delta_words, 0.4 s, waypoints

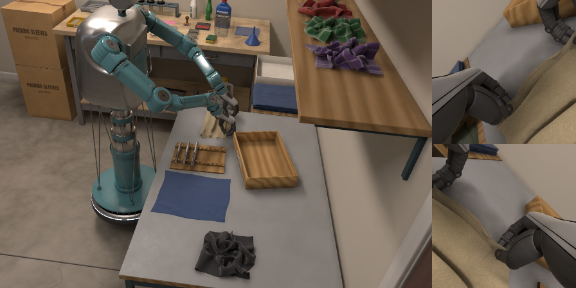R 125 1147 1654, -1 100 0, 100 1 -6, 1, tips 15 40 122, 20 56 123, 4 57 124. L 145 1147 1824, -3 100 0, -98 -3 20, 1, tips 16 -42 121, 21 -57 123, 4 -59 124. Base. Camera 1960, 4 59 80, 100 -6 0

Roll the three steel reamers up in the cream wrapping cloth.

R down 1 open 5t500495502i501501501m500500501 L down 1 tipaway 0 open 4t499504502i500499501m500501501 B500500500
